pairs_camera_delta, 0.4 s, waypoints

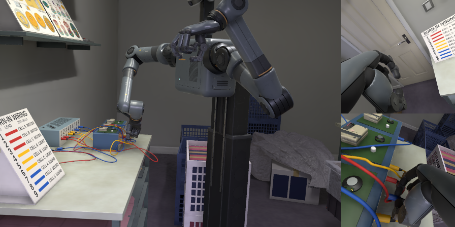R -230 143 1928, -33 94 10, 19 -4 98, 0, tips 17 34 108, 25 55 110, 6 45 63, -14 43 56. L 45 -158 1068, -23 97 8, 91 18 38, 10, tips 18 -28 107, 26 -65 109, 6 -44 75, -13 -40 67. Base. Camera 1307, 4 -99 -16

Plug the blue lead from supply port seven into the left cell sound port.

R: position x=-9 y=+2 z=+0 rotation rx=+0.3 ry=+1.6 rz=+2.1 grip=+1 thumb thumb_x=+2 thumb_y=+11 thumb_z=-5 index index_x=-1 index_y=-10 index_z=-7 middle middle_x=+0 middle_y=+0 middle_z=+0 ring ring_x=+0 ring_y=+0 ring_z=+0 | L: position x=+0 y=+0 z=+0 grip=+1 thumb thumb_x=+0 thumb_y=+0 thumb_z=-1 index index_x=+0 index_y=-1 index_z=+0 middle middle_x=+0 middle_y=+0 middle_z=+0 ring ring_x=+0 ring_y=-1 ring_z=+0 | base forward=+0 left=+0 turn_left=+0.0
